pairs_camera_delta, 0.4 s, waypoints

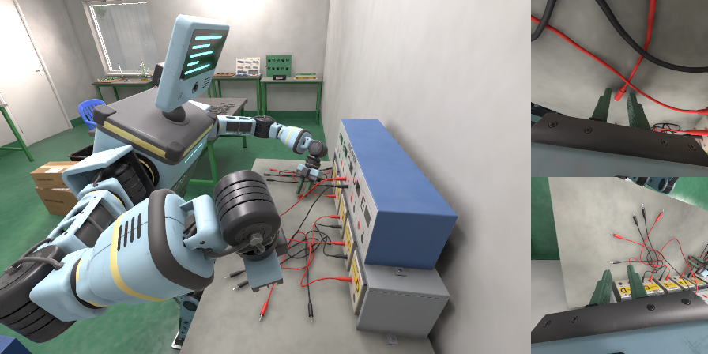R -2 172 454, 10 64 76, -26 -72 64, 28. L 164 72 1103, -33 94 10, 72 32 -62, 28. Base. Camera 1444, -3 -86 -51

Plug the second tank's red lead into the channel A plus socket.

R: position x=+0 y=+0 z=+0 | L: position x=+0 y=+4 z=+1 rotation rx=+0.4 ry=+0.2 rz=-0.3 grip=-28 | base forward=+0 left=+0 turn_left=+0.0
